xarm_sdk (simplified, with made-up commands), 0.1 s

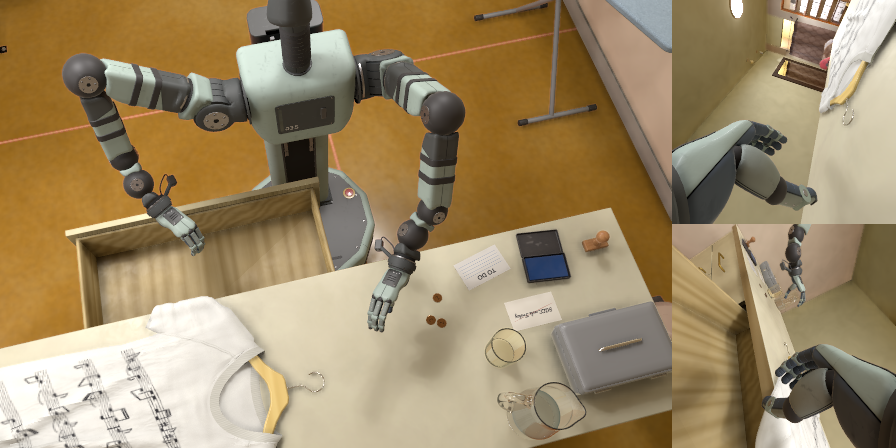R 332 -338 1020, 43 9 -90, 65 66 38, 28, tips 12 19 104, 18 60 106, 3 60 105, -11 60 102. L 635 65 1091, 62 -18 -76, -49 67 -55, 66, tips 13 0 104, 17 -79 105, 3 -79 105, -10 -79 102. Camera 971 -136 2513, -38 10 -92, 23 97 1
right.set_servo_cartesian([331.6, -338.2, 1019.9, 157.3, 12.8, 130.1])
right.set_gripper_position(298)
right.move_thumb(12.1, 18.9, 104.3)
right.move_index(17.8, 59.8, 105.7)
right.move_middle(3.5, 59.8, 105.4)
right.move_ring(-10.6, 60.4, 102.0)
left.set_servo_cartesian([635.4, 65.0, 1091.2, -144.0, 19.5, -130.6])
left.set_gripper_position(701)
left.move_thumb(13.1, 0.0, 104.3)
left.move_index(17.5, -79.3, 105.4)
left.move_middle(3.5, -78.9, 105.1)
left.move_ring(-10.2, -79.3, 102.0)

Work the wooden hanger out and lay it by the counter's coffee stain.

right.set_servo_cartesian([369.8, -322.9, 1022.9, 160.3, 17.5, 133.4])
right.set_gripper_position(328)
right.move_thumb(12.7, 16.8, 104.3)
right.move_index(17.8, 61.1, 105.7)
right.move_middle(3.5, 61.1, 105.4)
right.move_ring(-10.6, 61.6, 101.9)
left.set_servo_cartesian([648.0, 35.9, 1079.8, -150.7, 25.8, -136.6])
left.set_gripper_position(681)
left.move_thumb(13.1, -1.0, 104.3)
left.move_index(17.5, -78.1, 105.4)
left.move_middle(3.5, -78.5, 105.1)
left.move_ring(-10.2, -78.7, 102.0)
